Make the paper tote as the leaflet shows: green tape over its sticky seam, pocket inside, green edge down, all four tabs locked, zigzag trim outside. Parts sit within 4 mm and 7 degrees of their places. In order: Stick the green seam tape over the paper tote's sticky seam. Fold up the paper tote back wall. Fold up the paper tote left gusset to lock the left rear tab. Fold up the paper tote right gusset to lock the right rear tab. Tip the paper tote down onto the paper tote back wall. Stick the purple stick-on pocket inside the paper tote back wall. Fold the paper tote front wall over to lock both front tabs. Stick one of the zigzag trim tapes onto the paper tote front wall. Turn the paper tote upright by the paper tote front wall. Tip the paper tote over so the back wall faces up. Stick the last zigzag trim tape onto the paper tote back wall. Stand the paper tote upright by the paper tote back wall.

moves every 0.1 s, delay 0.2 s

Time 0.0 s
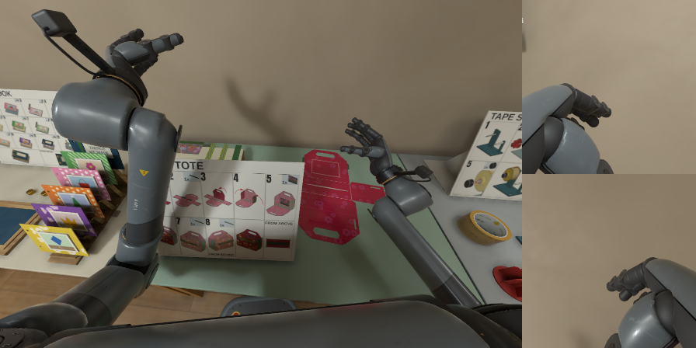C550 R567581355413483546548490587096t517487622i529606624m506607625r482607621e606603224 L449525356550483585584486447096t517513622i529394624m506393625r482393621e428612271 E495550

hold
B500500504
B500500513
B500500519
B500500515
B504500513
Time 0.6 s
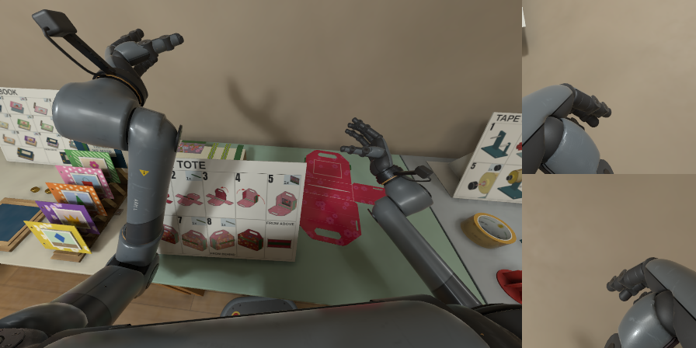C550 R567581355413483546548490587096t517487622i529606624m506607625r482607621e606603223 L448525356550483585584486447096t517513622i529394624m506393625r482393621e428612272 E495550

B511500523
R500501502 L500500501 B519501540
B521501548
B518501540
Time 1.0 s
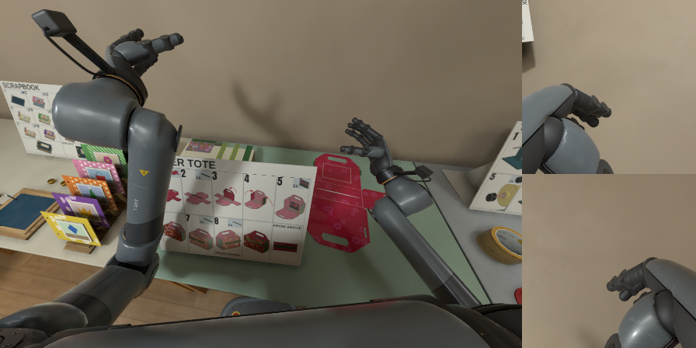C550 R567581355413482546548490587096t517487622i529606624m506607625r482607621e606603223 L448524356550483585584486447096t517513622i529394624m506393625r482393621e428612273 E495550

B510500521
hold
R504498495 L505497495
hold
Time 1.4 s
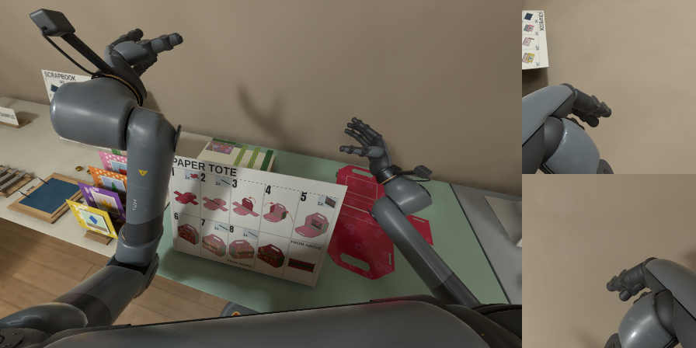C550 R567581355413483546548490587096t517487622i529606624m506607625r482607621e607603223 L448525356550483585584485447096t517513622i529394623m506393625r482393621e428612270 E496550

hold
hold
hold
hold
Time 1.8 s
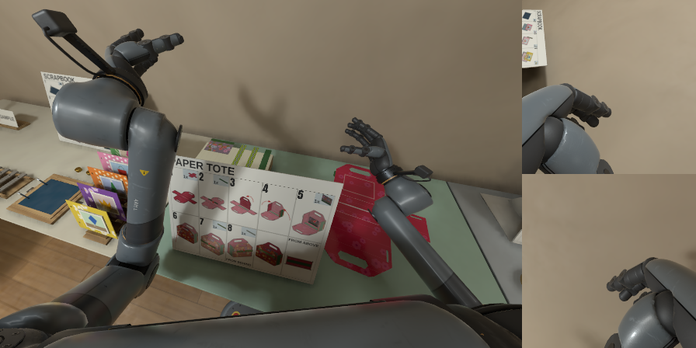C550 R567581355413483546548490587096t517487622i529606623m506607625r482607621e606603224 L449525356550483585584486447096t517513622i529394623m506393625r482393621e428612271 E495550

R501500499
hold
hold
E491500
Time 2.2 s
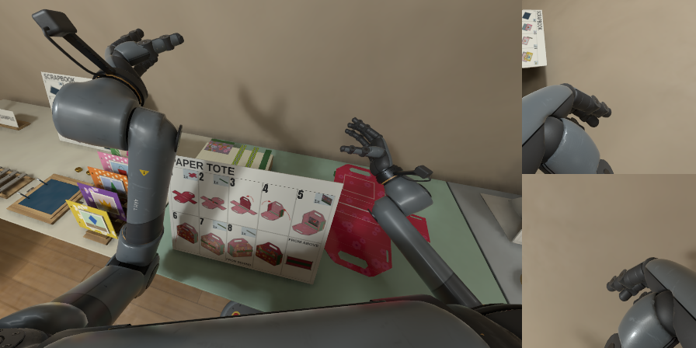C550 R567581355413483546548490587096t517487622i529606624m506607625r482607621e606603225 L449525356550483585584486447096t517513622i529394623m506393625r482393621e428612271 E495550

E469499
E438497
E405495
E379494
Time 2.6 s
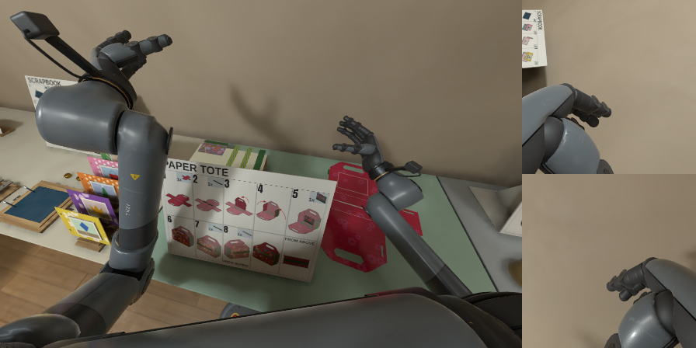C550 R558581359410483540541490590096t517487622i529606623m506607625r482607621e606603232 L440525352544483588587486454096t517513622i529394623m506393625r482393621e425612266 E491550

E363494
E359494
E368494
E389495
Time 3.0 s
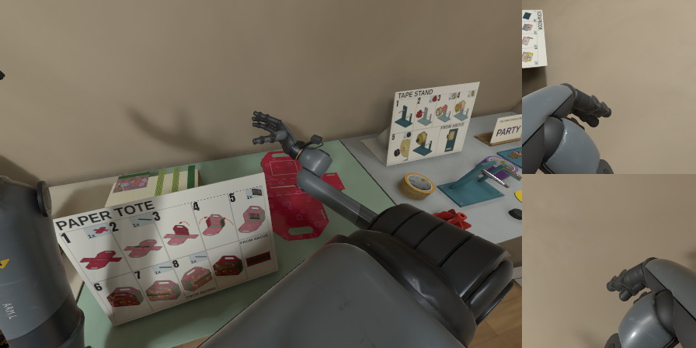C549 R487582370402483489491490599096t517487622i529606624m506607625r482607621e592604284 L388525305494483598599486503096t517513622i529394623m506393625r482393621e418612223 E461549

E419496
hold
hold
hold
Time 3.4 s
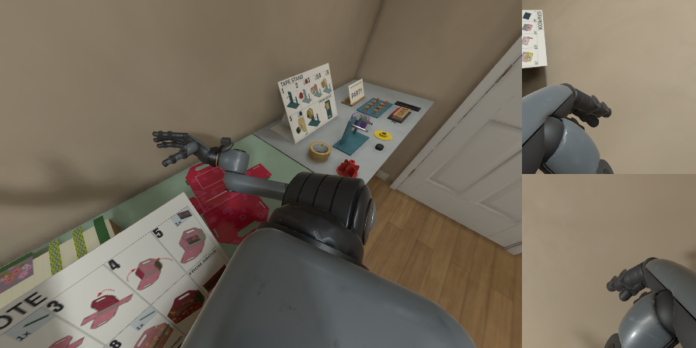C547 R425582349417483446447490584096t517487622i529606623m506607625r482607621e558604319 L367526246451483585587486548096t517513622i529394623m506393625r482393621e430613186 E435547

hold
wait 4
Rr500497501
Rr502477499
Rr505443481
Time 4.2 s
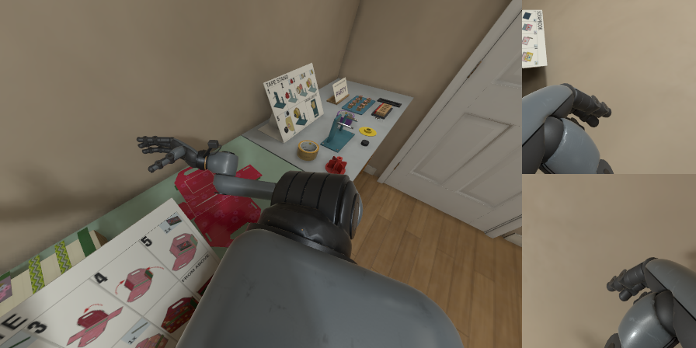C547 R420582345420483443444490582096t517487622i529606623m506607625r482607621e555604321 L366526240447483583585486551096t517513622i529394623m506393625r482393621e432613183 E432547

Rr504441456
Rr502462451
hold
hold
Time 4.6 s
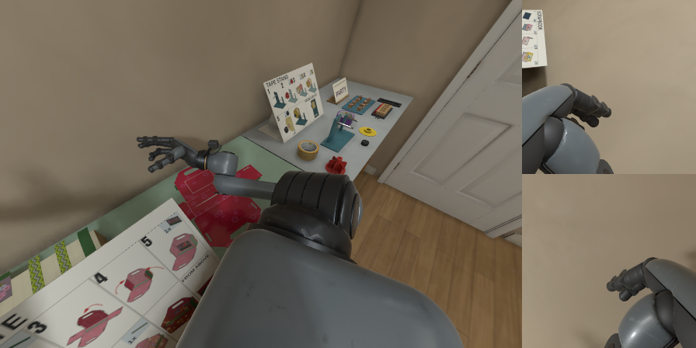C547 R420582345420483443444490582096t517487622i529606624m506607625r487551602e555604321 L366526240447483583585486551096t517513622i529394623m506393625r482393621e432613183 E432547

Rr500500495
R502499499503500502500t500501500r500501496
R507497496513500508500t500508502i500496501m500496500
R511496494521500513500t500503501i500497501m500497500
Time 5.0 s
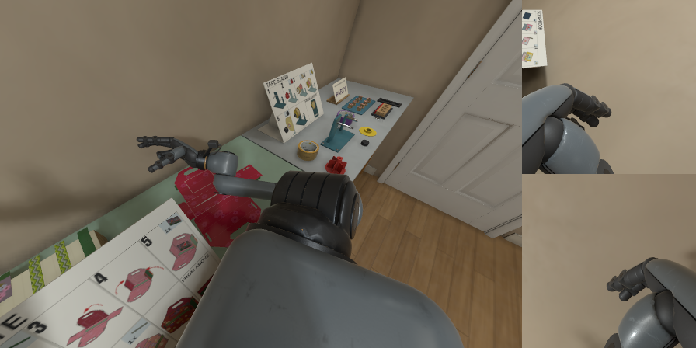C547 R420582345420483443444490582096t517487622i529606623m506607625r487539569e555604321 L366526240447483583585486551096t517513622i529394623m506393625r482393621e432613183 E432547

R513495493525500515500t500509503i500497501m500496501
R513495493525500515500t500499500i500501500m500499500
R513496493525500515500t500501500i500496501
R513496492525500516500t500508502i499493502m500495500r500500498
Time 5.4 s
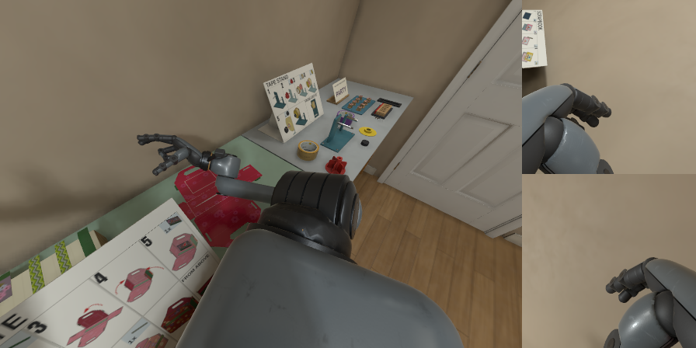C547 R425581343422486439448459575094t517493624i529603624m506604625r487540567e553608317 L366526240447483583585486551096t517513622i529394623m506393625r482393621e432613183 E432547

R513496492525500516500t500502500i500497500m500497500r500500501
R513495493525500515500t500503499i500498499m500495500r500500501
R513495493525499515500m500496500r500500501
R513496493525499515500t500502499i500497499m500496499
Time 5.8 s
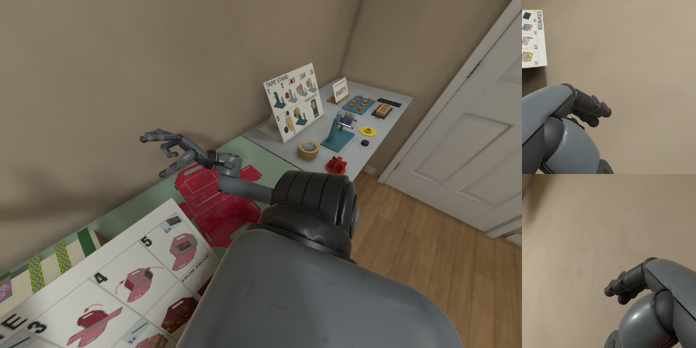C547 R431579339424493435463423552084t517498625i528597626m506600625r487540566e550611316 L366526240447483583585486551096t517513622i529394623m506393625r482393621e432613183 E432547

R512497495524500515500t500504500i500495500m500495500
R512499496525500515500t500506500i499495500m500495500e489501507
R511500497525499515500i499494500m500495500
R511502498525499515500t500505500i500495500m500495500
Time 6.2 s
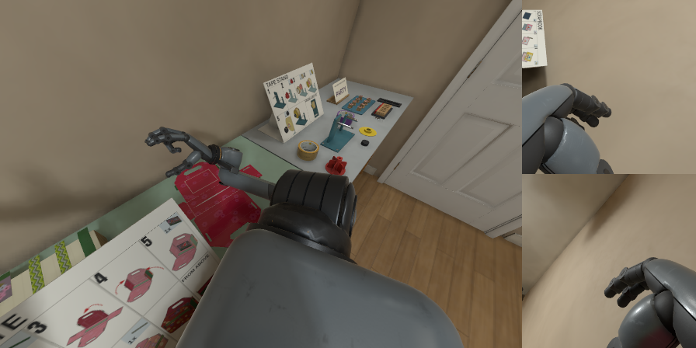C547 R436578336425501434483403519078t517500623i528594625m506595624r487540567e546611318 L366526240447483583585486551096t517513622i529394623m506393625r482393621e432613183 E432547

R510503500525500515500i500495500m500495500
R509505501525500514500t500509500i500496500m500496500r500500499
R509507502525499513500t500501500i500499500m500499500
R508508504526498511500t500504500i500495500m500495500r500500501
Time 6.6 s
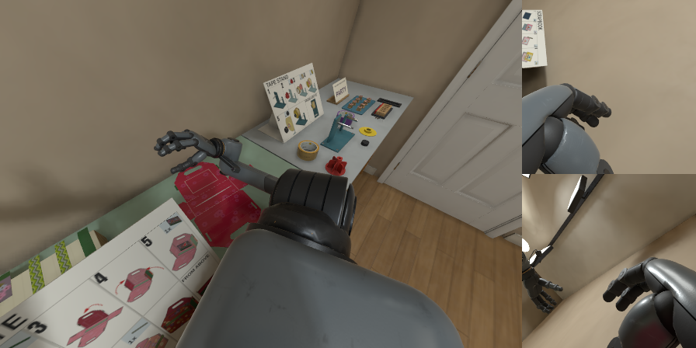C547 R441579336424508436506402480066t517506624i527588625m506588625r487540567e542610322 L366526240447483583585486551096t517513622i529394623m506393625r482393621e432613183 E432547

R506508505527495506500t500504500i500497500m500498500r500500501
R505508506528494502500t500512499i500494500m500494499r500500498
R505509506528494500500t500502500i500497500m500497500r500500499
R504510507528494499500t500502500i500495500m500495500
